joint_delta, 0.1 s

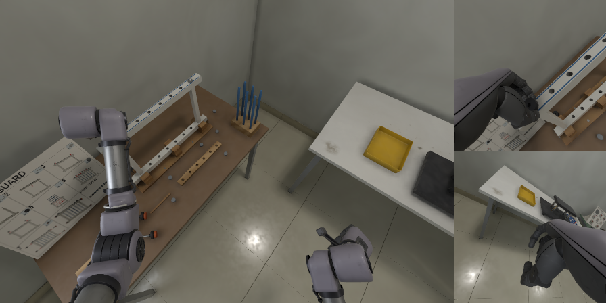R joints -29 5 131 -29 -87 66, 262 -380 205, 0 0 -100, 42 -91 0, 17, tips 15 24 109, 23 69 110, 5 44 74, -11 40 66, -27 37 60. L joints 40 2 81 -17 -88 28, 650 343 360, 1 0 -100, -83 -56 0, 23, tips 15 -28 124, 22 -65 125, 5 -67 125, -12 -42 57, -27 -38 53. Torso joints 546. Base. Head -6 60. Camera 226 -8 923, 50 -6 -87, -11 -99 0

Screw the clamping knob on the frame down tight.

R501497499498501499501t500500500i500499500m500500500r500500500l500500500 L481572559733511266486t502471489i499516495m500514495r500500499l500500499 B500500500
